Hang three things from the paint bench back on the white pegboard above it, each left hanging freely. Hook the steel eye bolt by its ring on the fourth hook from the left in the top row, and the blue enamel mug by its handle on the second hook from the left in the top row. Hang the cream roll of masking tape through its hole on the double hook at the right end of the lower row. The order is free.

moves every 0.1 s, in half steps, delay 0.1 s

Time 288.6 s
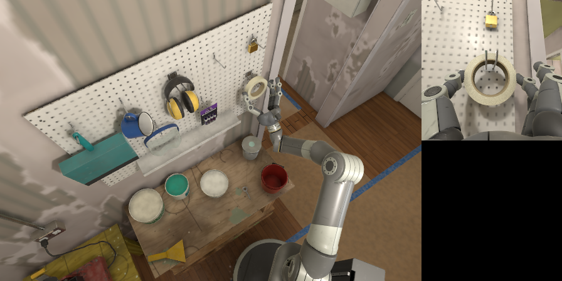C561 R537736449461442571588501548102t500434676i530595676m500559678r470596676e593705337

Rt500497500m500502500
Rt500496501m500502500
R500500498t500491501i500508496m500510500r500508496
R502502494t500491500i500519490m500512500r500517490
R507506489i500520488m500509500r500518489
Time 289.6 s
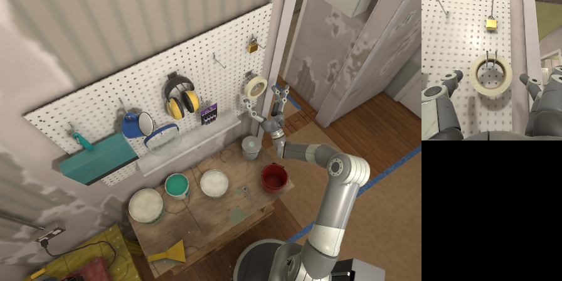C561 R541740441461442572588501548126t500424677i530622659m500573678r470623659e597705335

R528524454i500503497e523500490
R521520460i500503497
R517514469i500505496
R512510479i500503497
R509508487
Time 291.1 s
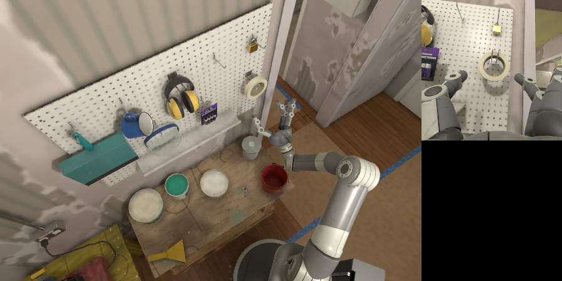C561 R547749427453441566585491552101t500435676i530624657m500559678r470624657e605707333

R486552471523478468500t500507499m500488498
R485558467525476464500t500509499m500488492
R483562464525476460500t500509500m500488487
R483562464525476460500t500509500m500488485e474520524
R481560464527476462500t500509499m500489490e468518523
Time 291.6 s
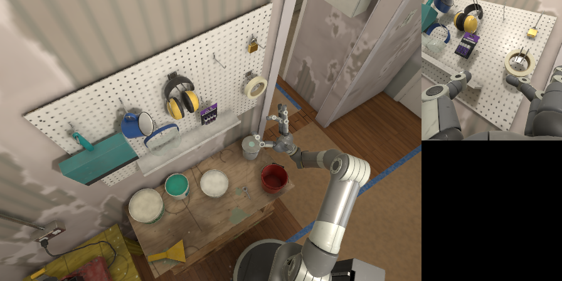C561 R542767417421452537560449562067t500446676i530624657m500536665r470624657e601716340

R481560464527476462500t500512491m500490495
R481560464525476460500t500512486m500491498
R481560464525476460500t500512484
R479560464527474460500t500511489
R479560464527474460500t500508494
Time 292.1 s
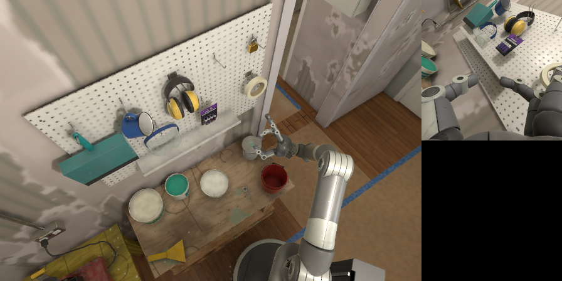C561 R537783407404476510526421555038t500463661i530624657m500525660r470624657e593718345

R479560464525476460500t500506499m500499500
R479560464525476460500t500505500
R479558464527476460500t500505501e411490509
R479560464527476460500m500499499
R477560464525476460500t500505499i500498502m500495498r500496503
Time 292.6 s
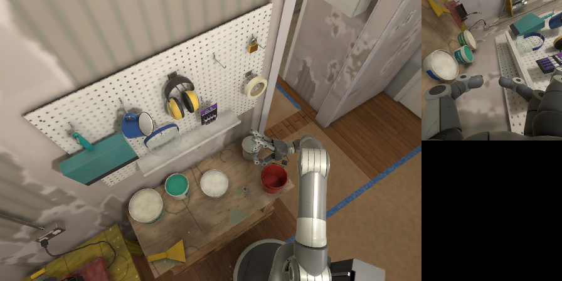C561 R531803395403517484478407530027t500473658i530624657m500524660r470624657e569716348

R477560464525476460500t500499500i500500499m500499500r500501500
R479560464527476460500t500502499i500498501m500496499r500498502
R477562464527476460500t500500501i500502498m500503502r500503498
R477564464525476460500i500503497
R477566462525476460500i500503497m500503501e373510461
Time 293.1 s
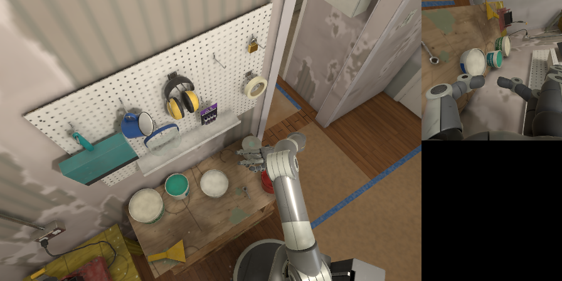C561 R526819386419552473445416501024t500474658i530620661m500522660r470624657e546715345

R477566462527476460500i500505496
R481564464528476458500i500503497
R485564465528476458500
R493564467527476460500i500505496
R500564472525478460500i500505496e388546422
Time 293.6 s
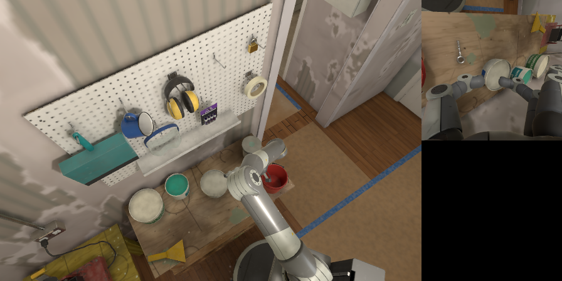C561 R522838377451584476423446467026t500474658i530619662m500524660r470625657e513719331

R506564476525478460500
R512562481527478460500i500503497
R517560483525478464500
R519560488523482468500
R519558492518486473500e451572444
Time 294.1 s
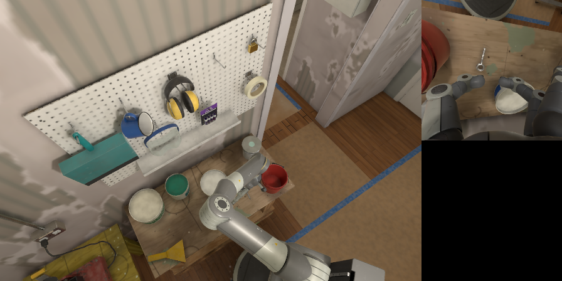C561 R526854372487599492421485441026t500474658i530624657m500524660r470625657e487734310

R515554493512490481500e463566457
R508544495507496489500
R504530498504498494500
R502516498
hold
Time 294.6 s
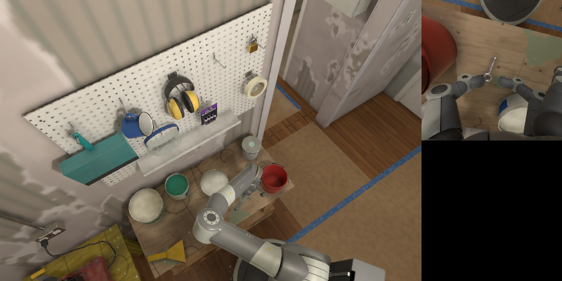C561 R529866371500600500424500435026t500474658i530625657m500524660r470625657e478748301

hold
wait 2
R500506500
R500516502
R500530502500502502500
R500540502
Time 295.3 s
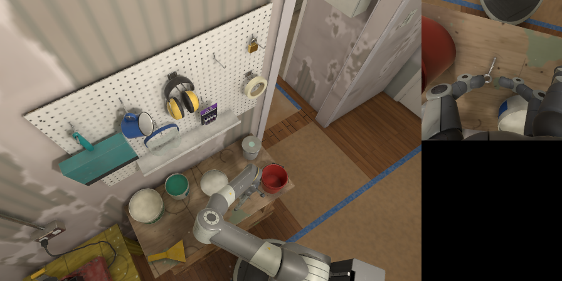C561 R528868371500600500424500435026t500474658i530625657m500524660r470625657e479750301

R498542500
R498536500
R500530498
R500522500
R500516500e498520498
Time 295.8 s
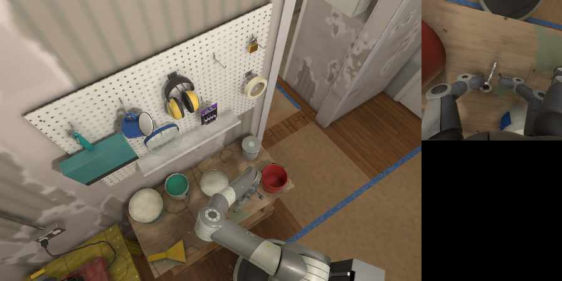C561 R528878371499600500423499436026t500474658i530625657m500524660r470625657e480755304

R500512500e496518498
R500508500e500506500
hold
hold
hold
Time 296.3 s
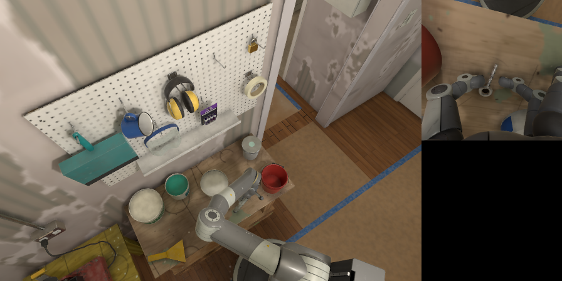C561 R528881371499600500423500436026t500474658i530625657m500524660r470625657e479758304

Rt500504500m500496500
Rt500505500m500495500
Rm500495500
Rt500504500m500495500
Rt500503500m500495500
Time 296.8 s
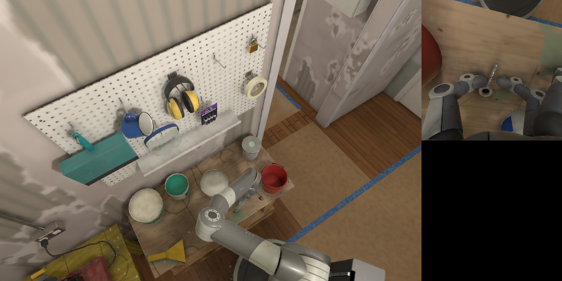C561 R528881371499600500423500436017t500479658i530625657m500519660r470625657e479758304

Rt500503500m500495500
Rt500504500m500495500
Rt500504500m500495500
Rt500504500m500495500
Rt500504500m500495500
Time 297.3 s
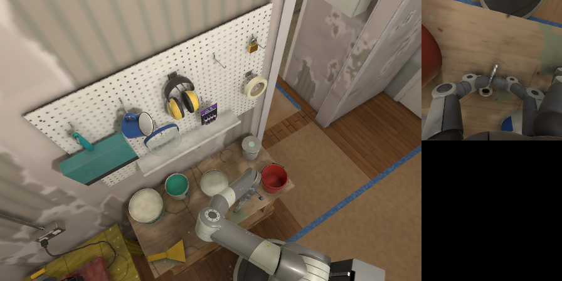C561 R528881371499600500423500436005t500483658i530625657m500511660r470625657e479758304

Rt500500499m500499500
Rt500501498i500498501m500497498r500499501
Rt500502498i500493506m500495497r500496504
R500500500i500493506m500496497r500494505
Rt500503499i500494505m500496498r500493506
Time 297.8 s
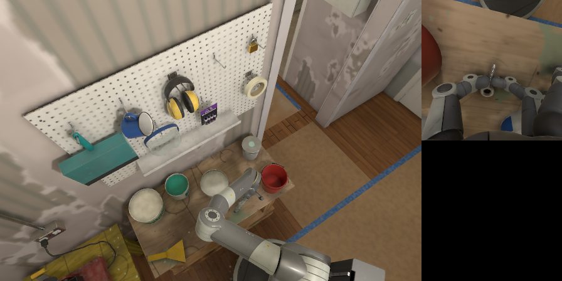C561 R528881371499600500423500436001t500484658i530621660m500509660r470623659e479758304

Ri500492506m500496498r500494505
Rt500504499i500492506m500495498r500493505
R500498500t500504498i500492506m500494497r500494505
R502490500t500505498i500492505m500493497r500493505
R502480502i500492505m500492496r500492506
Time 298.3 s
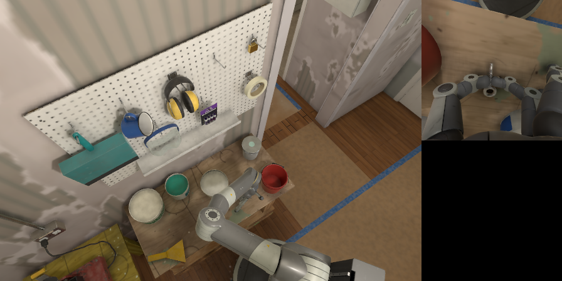C561 R528880371499600499423499436000t500485658i530614666m500509660r470615665e480758304

R498468502i500492505r500493505
R494456501502500500500i500492505
R490442501i500492505r500499501
R486430501504498500500i500492504e492456473
R480414504506498502500e491450465
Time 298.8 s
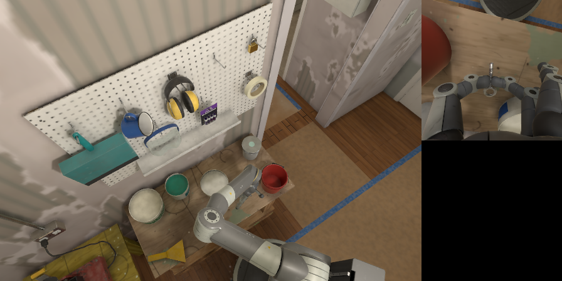C561 R527868371499600501424500436000t500486658i530601673m500509660r470608670e479750302

R475404508508498503500
R471390514510496505500i500497501
R469382515511496507500e502424454
R474376520513498507500e508428456
R480374524513498509500e515426465
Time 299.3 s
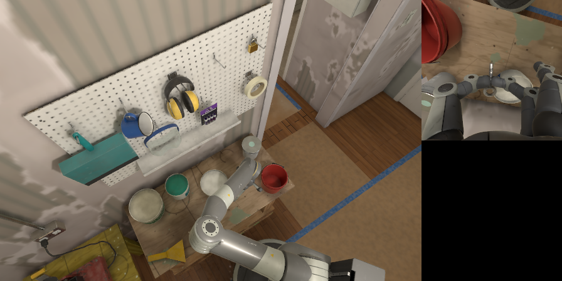C561 R519839375494599511425503433000t500486658i530595676m500509660r470607671e478732290

R488374527513498511500e522426474
R495374532513498511500e526430480
R499374532511498511500e529432484
R497376532511498511500e535434489
R497376532513496511500e535438487
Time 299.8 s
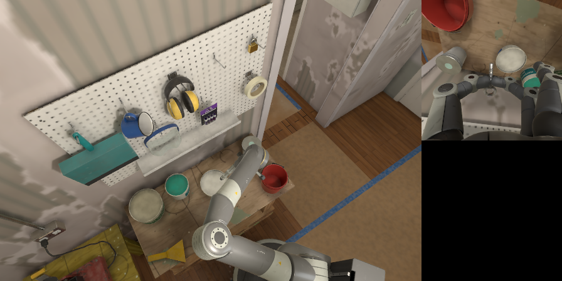C561 R516800384482596524426503432000t500486658i530595676m500509660r470606671e486709282

R497374532513496513500e535442485
R493374532513498513500
R492376529513498511500
R490374529513498511500
R490376529511498511500e535458491
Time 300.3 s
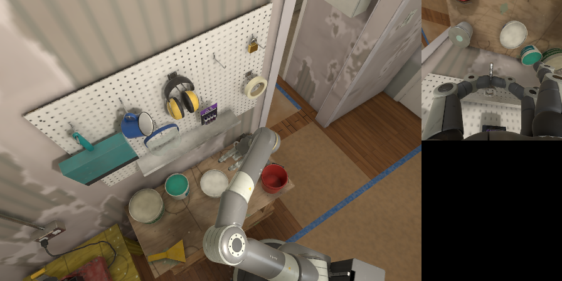C561 R514765392471589535428504431000t500486658i530595676m500509660r470606671e496693278

R490376529511498511500e535464495
R491376531513498509500
R494374530513498509500
R494374528513496511500
R494374530513496511500
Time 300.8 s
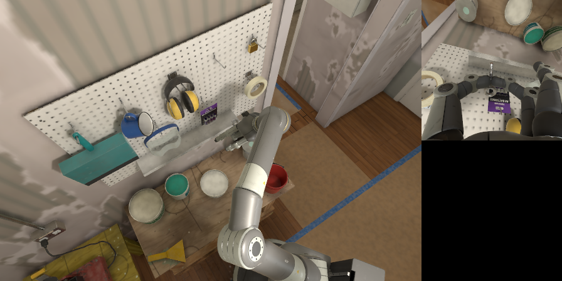C561 R512733400464583543429505430000t500486658i530595676m500509660r470606671e505685276

R493376532513498511500e539472511
R491376531513498511500e539476515
R490378529513498509500e545478520
R492382529511498509500e544480524
R492390529511498509500e542484530
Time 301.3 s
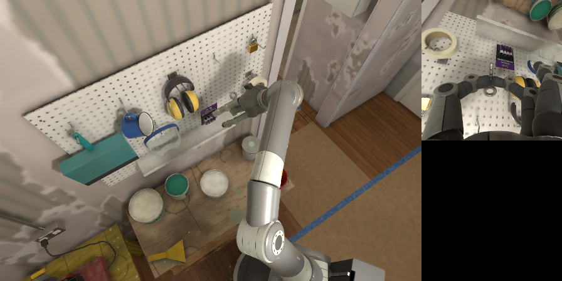C561 R510699408456574551430507429000t500486658i530595676m500509660r470606671e517677280

R490410527509498509500e534490529
R488428525507498507500
R488438523508498505500
R490444521508500505500
R495458516506500504500
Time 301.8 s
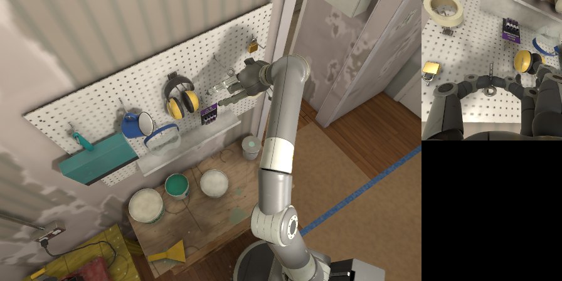C561 R507677415451568555430508429000t500486658i530595676m500509660r470606671e526675289

R495472510
R496486506m500491495
hold
hold
hold
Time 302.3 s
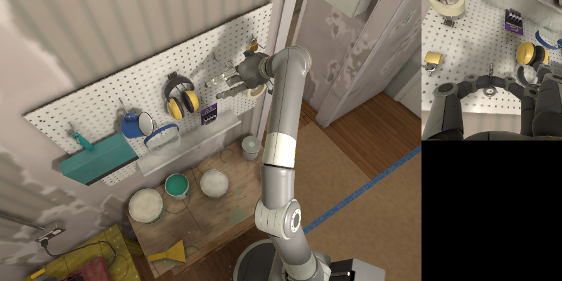C561 R506671417450566556430508429000t500486658i530595676m500508660r470606671e529675293

hold
R498508506500498502500
R491516511
R489522515500498500500
R489524515
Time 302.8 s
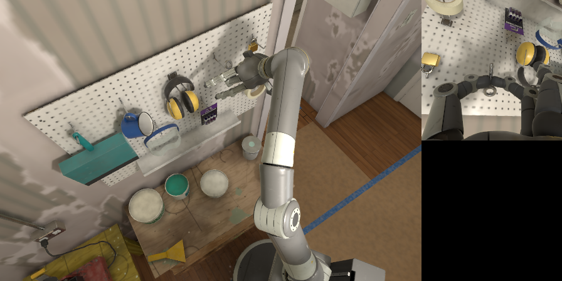C561 R504674419449566556431507428000t500486658i530595676m500508660r470606671e529675294

R491522511502498500500
R491518509504498502500
R493518509506498504500
R493518509509496509500
R495518510513494513500
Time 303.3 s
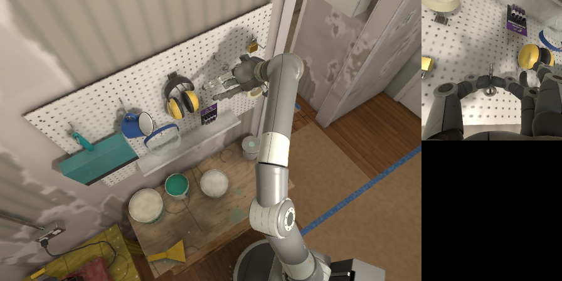C561 R502680422446562557433508427000t500486658i530595676m500508660r470606671e526677294

R495516510517492515500
R495514512520492520500
R493512513522492524500
R491510513524490524500e503496492
R491508513522490524500e504498500
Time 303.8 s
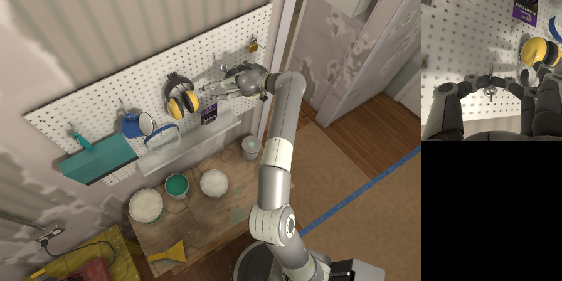C561 R499683426430537561437510423000t500486658i530595676m500508660r470606671e525675289

R493506511518492520500
R495506510515494517500
R495506510513494515500
R493506509511494513500
R493506507509496511500
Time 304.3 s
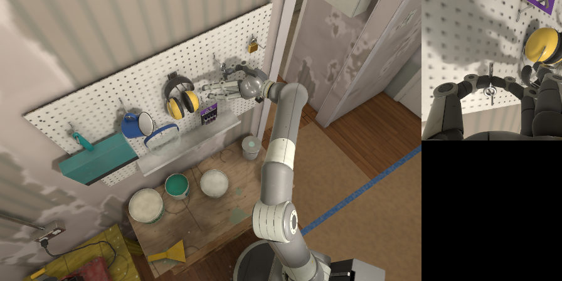C561 R497684429422517560441511420000t500486658i530595676m500508660r470606671e527675291

R498504506505498508500
R498502500
hold
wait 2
Rt500503499m500493496r500501499
Rt500501500m500498499
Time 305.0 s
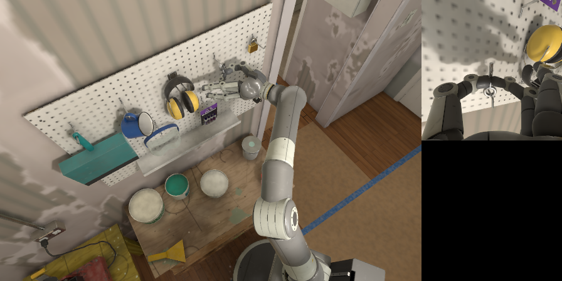C561 R497685429421512560441511420000t500486658i530595676m500508660r470606671e527675292

Rt500499500m500501500r500501500
Rt500498500m500502500
Rt500496500m500504500
Rt500492500i500508496m500509500r500507496
Rt500492500i500519490m500511500r500512491
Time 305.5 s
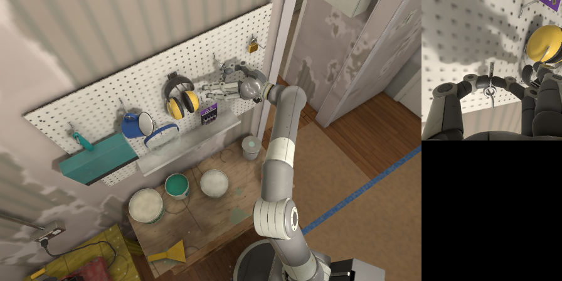C561 R497685429421512560441511420005t500483658i530595676m500511660r470606671e527675292

R502500498i500520488r500511492
R506498495i500518488r500510492
R511498489i500512491
R518498481i500508493
R524496474i500504496r500505496
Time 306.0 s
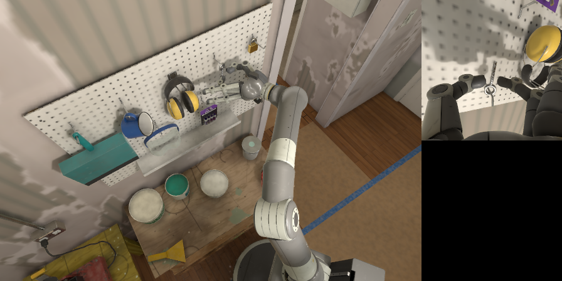C561 R498685428421512560441511420022t500476658i530621660m500521660r470621661e529674290

R535494467
R542494459e525480468
R546496456i500501499e525480466
R544496457
R535496465
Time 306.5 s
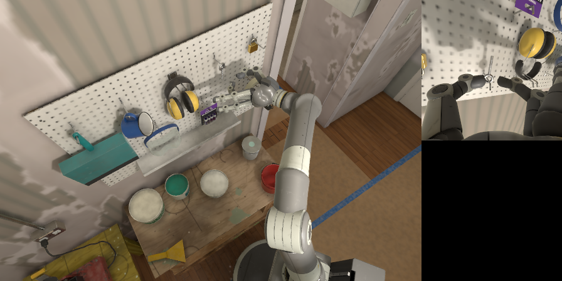C561 R508684419421512560441511420022t500476658i530624657m500521661r470624657e534669283

R526496472
R518496481
R513498489
R506500495
hold
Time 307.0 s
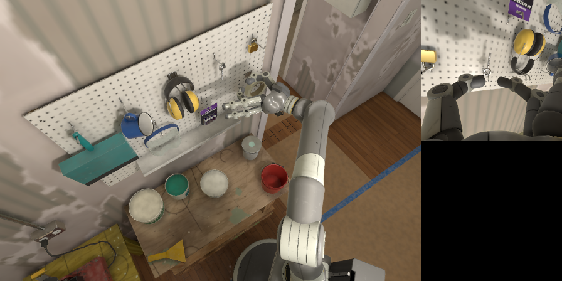C561 R515683412421512560441511420022t500476658i530624657m500521660r470625657e539666277

hold
hold
hold
hold
hold
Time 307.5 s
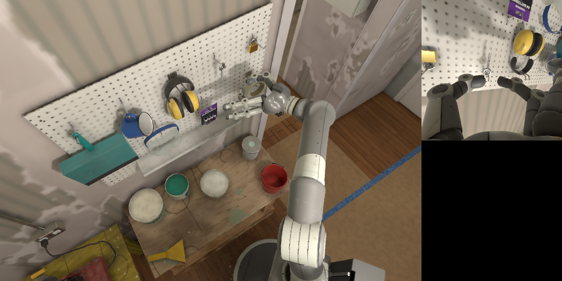C561 R515683412421512560441511420022t500476658i530624657m500521660r470625657e540666276

R500500500
hold
hold
hold
hold
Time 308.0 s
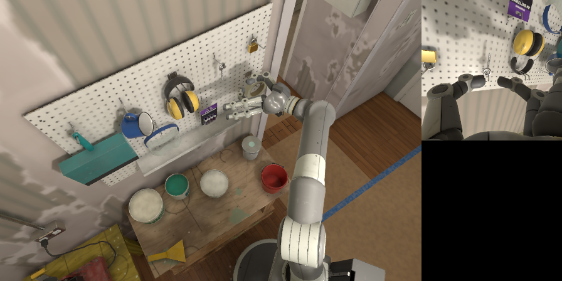C561 R515683412421512560441511420022t500476658i530624657m500521660r470625657e540666277

done
